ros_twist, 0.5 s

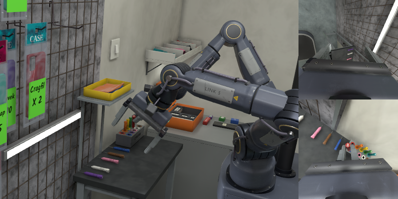R 587 -73 152, 71 5 -71, 51 -73 45, 14. L 372 432 290, 50 -2 -87, 86 7 50, 110. Base. Camera -66 1416 713, 36 -89 -28, -91 -40 10

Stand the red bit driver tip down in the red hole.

right_twist: {linear: {x: 0.059, y: -0.036, z: 0.006}, angular: {x: 0.48, y: 0.04, z: -0.49}}
right_gripper: {position: 0.012}
left_twist: {linear: {x: 0.000, y: 0.000, z: 0.000}, angular: {x: 0.00, y: 0.00, z: 0.00}}
left_gripper: {position: 0.110}
cmd_vel: {linear: {x: 0.000, y: 0.000}, angular: {z: 0.000}}
